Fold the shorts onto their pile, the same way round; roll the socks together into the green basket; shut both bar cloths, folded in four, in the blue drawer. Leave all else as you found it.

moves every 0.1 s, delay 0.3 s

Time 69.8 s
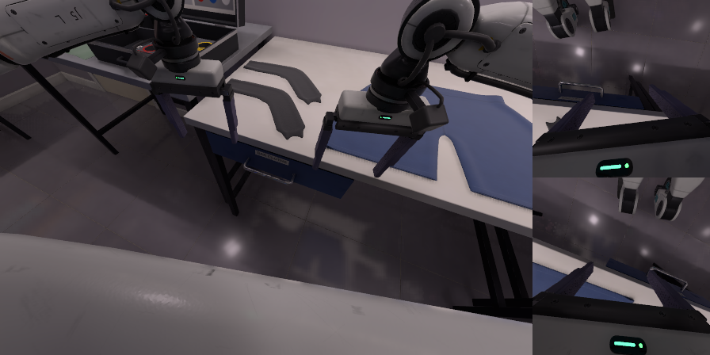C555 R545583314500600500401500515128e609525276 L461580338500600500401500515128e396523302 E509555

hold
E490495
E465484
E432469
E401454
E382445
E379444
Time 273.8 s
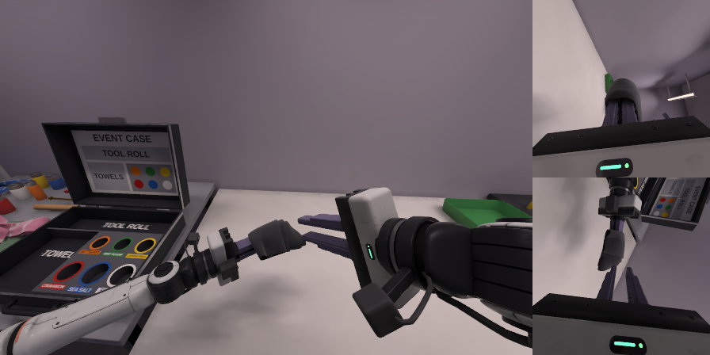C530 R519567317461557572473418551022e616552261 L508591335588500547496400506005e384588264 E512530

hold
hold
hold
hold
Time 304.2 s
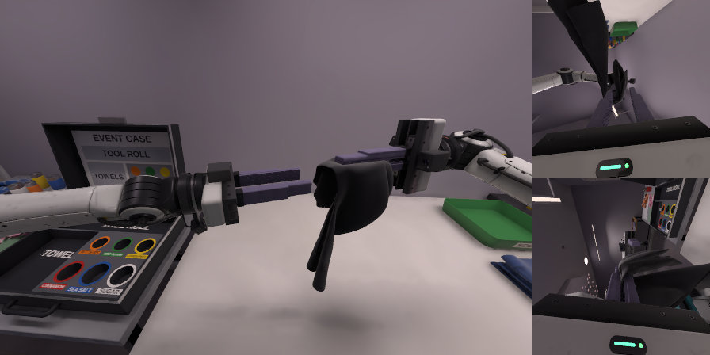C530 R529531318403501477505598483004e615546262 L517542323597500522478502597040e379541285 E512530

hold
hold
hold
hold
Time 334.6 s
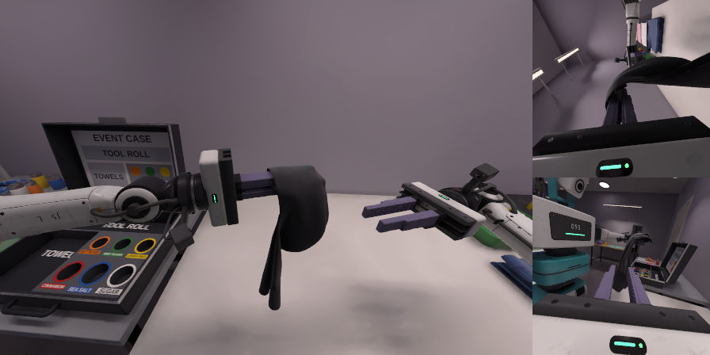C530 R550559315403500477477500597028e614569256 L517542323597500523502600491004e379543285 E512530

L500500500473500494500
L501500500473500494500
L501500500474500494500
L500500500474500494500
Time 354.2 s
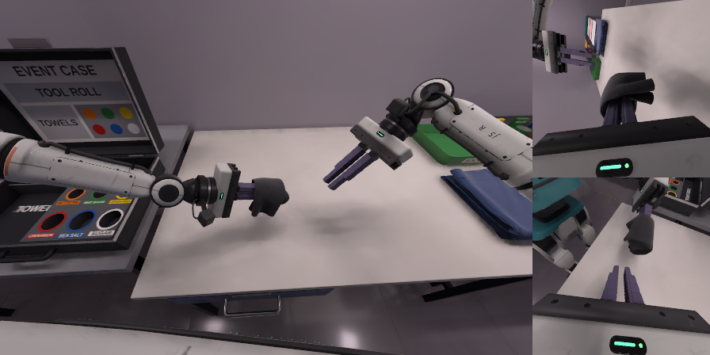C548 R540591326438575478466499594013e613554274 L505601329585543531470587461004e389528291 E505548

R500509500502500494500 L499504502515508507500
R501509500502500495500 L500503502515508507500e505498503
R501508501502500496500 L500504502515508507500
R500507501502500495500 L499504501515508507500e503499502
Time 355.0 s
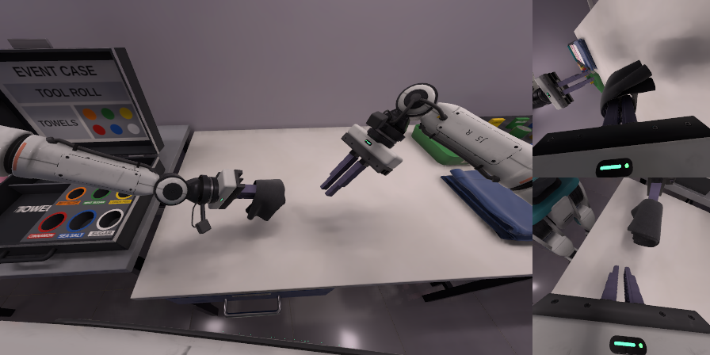C548 R540598326450585482466500594013e612553275 L505604330583546531448585512004e391527292 E505548

R500507500502500495500 L499505502515509507500e501502501
R500507500502500496500 L499505502515509507500
R501507501501500496500 L500505501514509506500
R500506500501500496500 L500504502514509506500e505499503
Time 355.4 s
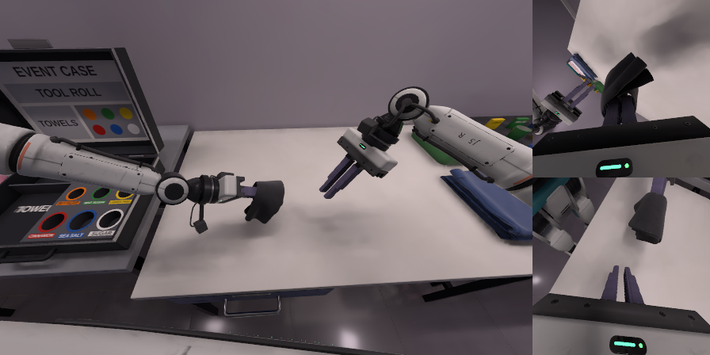C548 R540601327456589484466500594013e611553276 L504606331582548530443573538004e392527293 E505548

R500507500502500496500 L499505501515509507500e505498503
R500507500502500496500 L499505501515509507500e503500502
R501506500501500496500 L499505502514509507500e503499502
R500505501501500496500 L499505502513508506500e503499502
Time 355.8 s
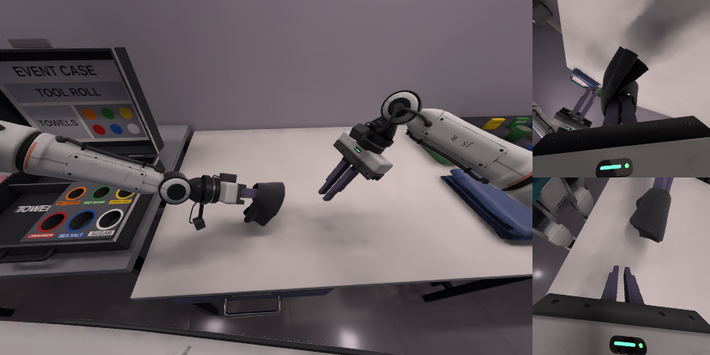C548 R540605327463592487466499594013e611553276 L504609331581550530444554563004e394527294 E505548

R500504501 L500503501509505504500
hold
hold
hold
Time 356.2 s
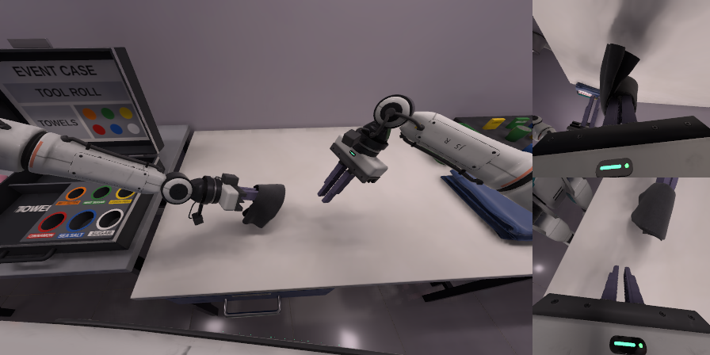C548 R540607327467594488466500594013e610552277 L504611332580551530448537577004e395527295 E505548

hold
hold
hold
L500504499
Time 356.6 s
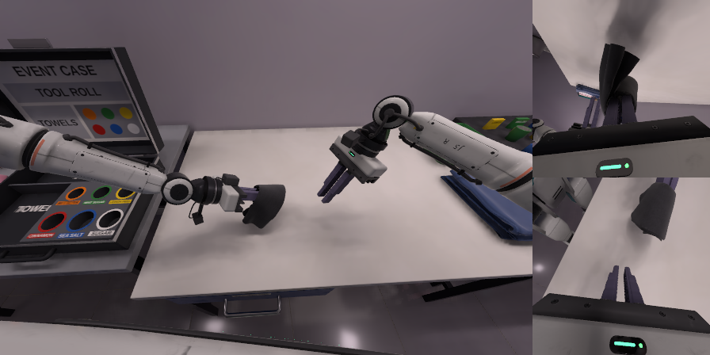C548 R540607327467594488466500594013e610553277 L504611332580552530448536578004e396526295 E505548

L500508498e498510500
L501510497
L501510496500501500500
L502510495e501511501
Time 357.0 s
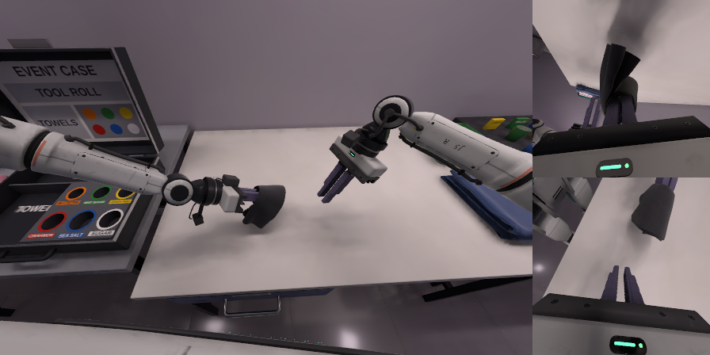C548 R540607327467594488466500594013e610553277 L504612332580552530448536578004e396526296 E505548

L502510495e501511501
L502511494e501511501
L502511494e503509502
L502511493e503507503
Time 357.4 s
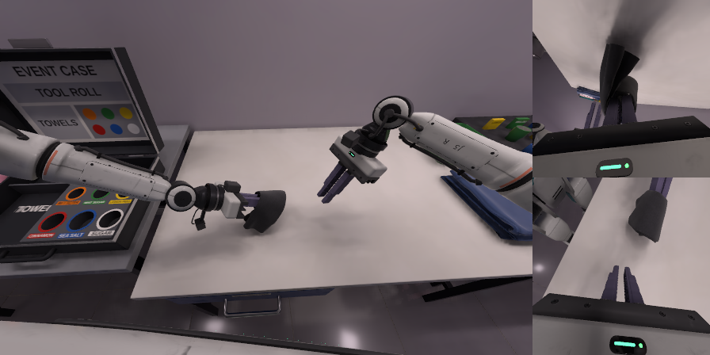C548 R540607327467594488466500594013e610553277 L505617329581552529449536578004e396532296 E505548

L503510492e503507502
L503510491e502510501
Re501497500 L504509490e501511500
L504508489e501510500
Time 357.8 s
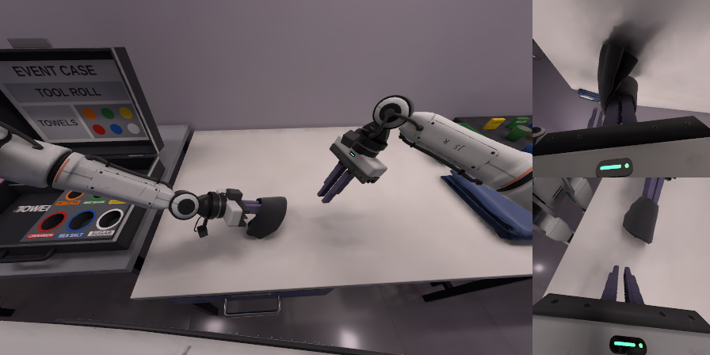C548 R540607327467594488466500594013e610553277 L506622326581552529449536578004e397536297 E505548

L503508489
L503508490
L503507490
L503505490
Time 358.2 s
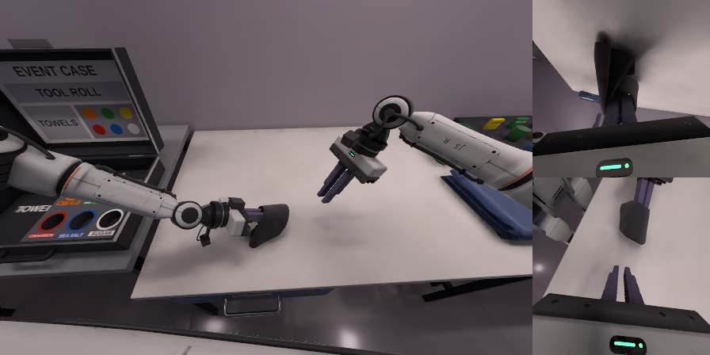C548 R540607327467594488466500594013e610552277 L508626322581551529449536578004e398540297 E505548

L504504491e503506501
L503504492e500508499
L502504492e500507499
L502502495e500503500
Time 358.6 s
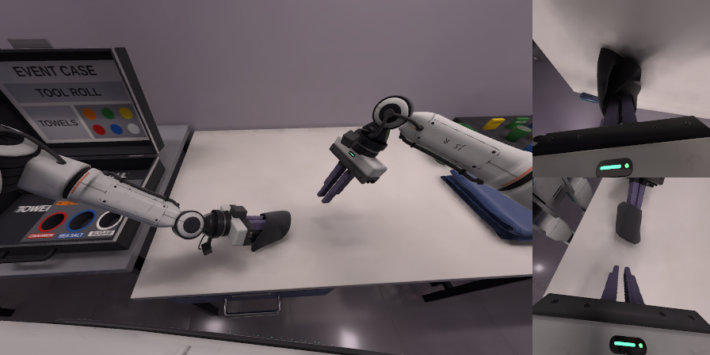C548 R540607327467594488466500594013e610552277 L509628318581552529449536578004e400542298 E505548

hold
hold
hold
hold
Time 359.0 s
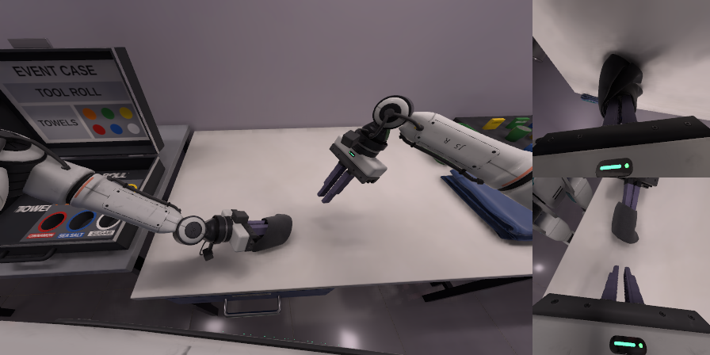C548 R540607327467594488466500594013e610552277 L510629316581552529449536578004e400544298 E505548

R494501498501500499500
R489502496501500498500
R486503496501500497500
R486504496501500497500
R486504496501500497500
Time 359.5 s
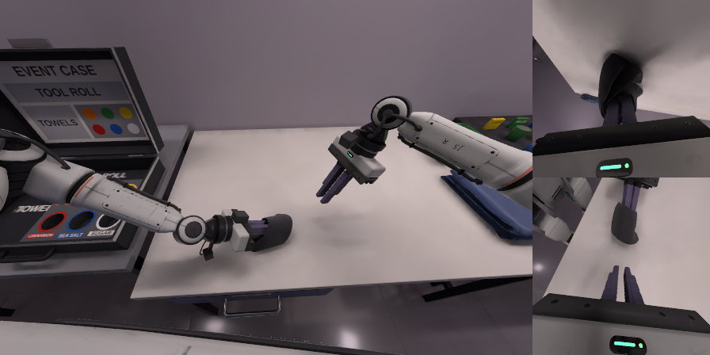C548 R539607327468594489466499594013e609552277 L510629316581552529449536578004e399544298 E505548

R486505496501500497500
R486506496501500497500
R486507496501500497500
R486507496501500497500
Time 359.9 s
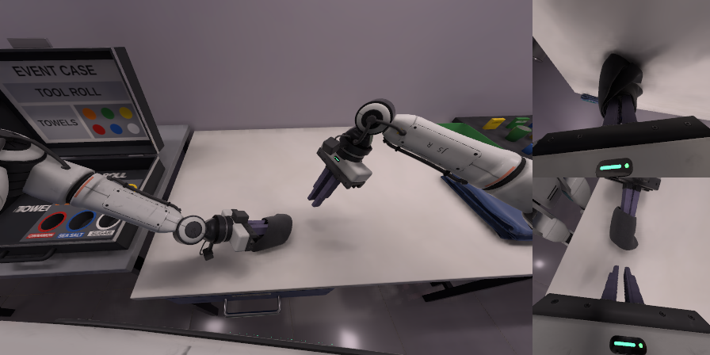C548 R532609325473596491466499594013e606552280 L510629316581552529449536578004e399544298 E505548

R486508496501500497500
R487509497501500497500
R488510497501500497500
R489510497501500496500
